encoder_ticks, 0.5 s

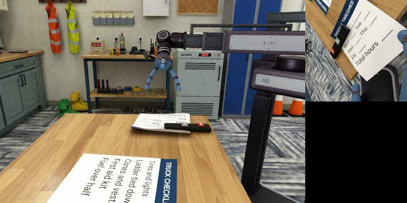R joints 60 67 65 46 -99 81, 465 -374 1034, 53 49 -69, -50 -47 -72, 142, tips 0 -101 136, 71 41 146, -71 41 146. Torso joints 724. Camera 1148 289 1260, -65 -69 -31, -73 68 1
2732,67,65,2568,917,2966,142,0,-101,136,71,41,146,-71,41,146,724

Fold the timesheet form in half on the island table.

2644,49,46,2444,991,3018,120,0,-70,146,57,32,147,-57,33,147,724
